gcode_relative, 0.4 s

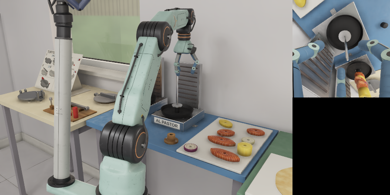R 541 25 272, 1 1 -100, -33 94 0, 70, tips 0 -43 147, 38 21 147, -37 21 147. Base. Camera -677 -420 580, 84 45 -32, 46 -89 -2

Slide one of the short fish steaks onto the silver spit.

G91 G1 X-15.4 Y-79.0 Z-46.6 A0.0 B0.3 C-0.5 S70.5
